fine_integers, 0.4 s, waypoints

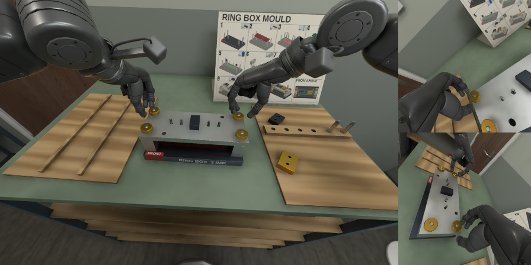R 523 -154 98, 0 0 -100, 59 81 0, 26, tips 16 28 125, 24 70 126, 6 67 125, -10 40 66, -21 39 60. L 550 109 97, 0 0 -100, -99 14 0, 25, tips 15 -27 124, 24 -66 126, 6 -66 125, -10 -40 66, -21 -39 60. Base. Head -4 30. Camera 228 -6 334, 68 -7 -73, -7 -100 2
52302,-15383,9823,9698,29870,58,2555,1552,2759,12472,2439,6953,12595,617,6676,12547,-981,4021,6616,-2148,3908,5956,54972,10857,9748,20603,-23678,48,2473,1509,-2655,12448,2350,-6635,12582,623,-6620,12519,-989,-4004,6628,-2078,-3921,5961,0,0,0,-782,5255

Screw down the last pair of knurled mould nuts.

50919,-12706,9803,9711,29837,46,2321,1538,2772,12472,2372,6607,12551,625,6620,12564,-991,4057,6558,-2129,3907,5963,53149,8229,9772,20594,-23721,23,2325,1470,-2723,12466,2346,-6629,12583,668,-6557,12458,-1000,-4010,6642,-2040,-3918,5952,5,-2,-5,-764,5252
